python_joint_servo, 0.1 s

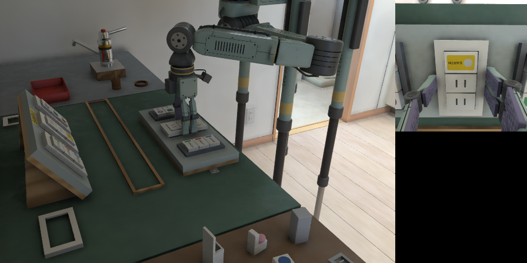R joints -100 91 81 135 -97 -96 -35, 508 185 53, 0 0 -100, 0 100 0, 69. Torso joints 610. Base. Camera 891 1087 540, -38 -80 -47, -90 43 0
arm.servo_j([-1.753, 1.582, 1.415, 2.353, -1.689, -1.674, -0.608])
arm.gripper.move(0.069)
torso.move(0.610)
base.move(0.000, 0.000, 0.000)

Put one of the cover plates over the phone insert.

arm.servo_j([-1.754, 1.568, 1.442, 2.356, -1.661, -1.665, -0.607])
arm.gripper.move(0.057)
